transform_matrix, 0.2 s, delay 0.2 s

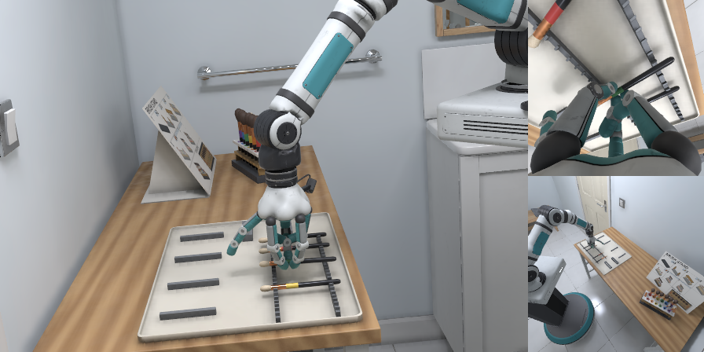R 259 592 47, 1 0 -100, -72 70 0, 11, tips 0 -10 148, -20 7 93, 9 13 148, -9 13 149, -109 -35 131. Base. Camera -679 1520 571, 70 -66 -26, -70 -71 -10
matrix: -0.695 -0.719 0.006 0.259 -0.719 0.695 0.003 0.592 -0.006 -0.002 -1.000 0.047; gripper: 0.011; thumb: 0.000 -0.010 0.148; index: -0.020 0.007 0.093; middle: 0.009 0.013 0.148; ring: -0.009 0.013 0.149; little: -0.109 -0.035 0.131
base: 0.000 0.000 0.000

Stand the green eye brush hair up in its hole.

matrix: -0.737 -0.673 0.053 0.309 -0.671 0.739 0.061 0.531 -0.081 0.009 -0.997 0.076; gripper: 0.000; thumb: 0.000 -0.004 0.145; middle: 0.009 0.010 0.148; ring: -0.009 0.010 0.148; little: -0.110 -0.036 0.130
